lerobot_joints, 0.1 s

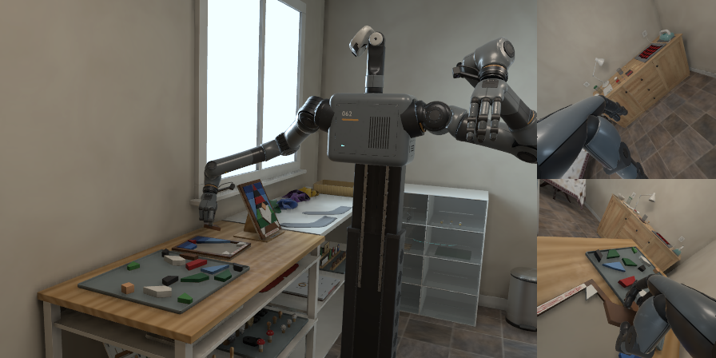R joints -48 43 36 85 103 -62 -83, 137 -635 115, 0 -1 -100, 93 36 0, 12, tips 17 26 108, 26 65 109, 6 44 65, -13 42 58. L joints 11 73 23 129 74 -97 34, 479 371 558, 0 0 -100, -100 0 0, 96, tips 17 13 122, 29 -106 123, 6 -107 125, -18 -107 121. Torso joints 866. Base. Camera 1663 438 603, -87 -46 -15, -47 88 3
{"right_j1.pos": -48.1, "right_j2.pos": 43.1, "right_j3.pos": 36.0, "right_j4.pos": 84.5, "right_j5.pos": 102.6, "right_j6.pos": -62.4, "right_j7.pos": -82.6, "right_grip.pos": 13, "right_thumb_x.pos": 16.7, "right_thumb_y.pos": 26.0, "right_thumb_z.pos": 107.9, "right_index_x.pos": 25.6, "right_index_y.pos": 65.2, "right_index_z.pos": 109.0, "right_middle_x.pos": 5.6, "right_middle_y.pos": 44.0, "right_middle_z.pos": 65.1, "right_ring_x.pos": -13.4, "right_ring_y.pos": 42.0, "right_ring_z.pos": 57.8, "left_j1.pos": 11.3, "left_j2.pos": 72.9, "left_j3.pos": 23.1, "left_j4.pos": 128.9, "left_j5.pos": 74.1, "left_j6.pos": -97.4, "left_j7.pos": 33.6, "left_grip.pos": 100, "left_thumb_x.pos": 16.9, "left_thumb_y.pos": 12.7, "left_thumb_z.pos": 121.9, "left_index_x.pos": 29.1, "left_index_y.pos": -106.0, "left_index_z.pos": 123.5, "left_middle_x.pos": 5.6, "left_middle_y.pos": -106.9, "left_middle_z.pos": 124.6, "left_ring_x.pos": -18.0, "left_ring_y.pos": -107.0, "left_ring_z.pos": 121.0, "t1.pos": 865.7, "forward.pos": 0.0, "left.pos": 0.0, "turn_left.pos": 0.0}

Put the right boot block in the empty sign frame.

{"right_j1.pos": -46.2, "right_j2.pos": 44.4, "right_j3.pos": 33.8, "right_j4.pos": 80.5, "right_j5.pos": 103.8, "right_j6.pos": -73.0, "right_j7.pos": -99.6, "right_grip.pos": 0, "right_thumb_x.pos": 16.7, "right_thumb_y.pos": 30.0, "right_thumb_z.pos": 106.9, "right_index_x.pos": 24.6, "right_index_y.pos": 60.2, "right_index_z.pos": 107.0, "right_middle_x.pos": 5.6, "right_middle_y.pos": 44.0, "right_middle_z.pos": 65.0, "right_ring_x.pos": -13.3, "right_ring_y.pos": 42.0, "right_ring_z.pos": 57.8, "left_j1.pos": 11.3, "left_j2.pos": 72.9, "left_j3.pos": 23.1, "left_j4.pos": 128.9, "left_j5.pos": 74.1, "left_j6.pos": -97.4, "left_j7.pos": 33.6, "left_grip.pos": 100, "left_thumb_x.pos": 16.9, "left_thumb_y.pos": 12.7, "left_thumb_z.pos": 121.9, "left_index_x.pos": 29.1, "left_index_y.pos": -106.0, "left_index_z.pos": 123.5, "left_middle_x.pos": 5.6, "left_middle_y.pos": -106.9, "left_middle_z.pos": 124.6, "left_ring_x.pos": -18.0, "left_ring_y.pos": -107.0, "left_ring_z.pos": 121.0, "t1.pos": 865.7, "forward.pos": 0.0, "left.pos": -0.1, "turn_left.pos": 0.0}
